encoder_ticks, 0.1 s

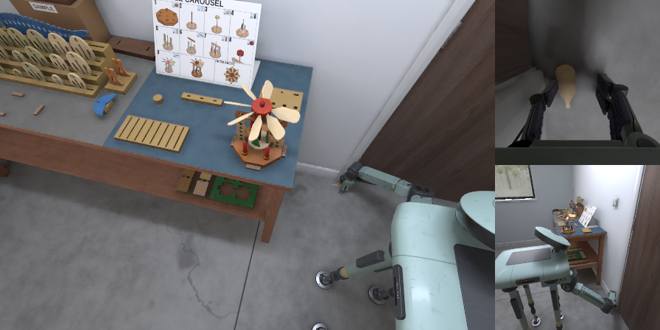R joints 35 63 -115 77 -115 61 137, 714 82 23, 2 0 -100, -99 -13 -2, 66. Torso joints 209. Base. Camera -144 535 1541, 50 12 -86, 23 -97 0
2442,2764,740,2922,743,2747,3612,66,209,0,0,2048

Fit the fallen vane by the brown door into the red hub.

2436,2764,743,2912,748,2746,3603,66,209,0,0,2048
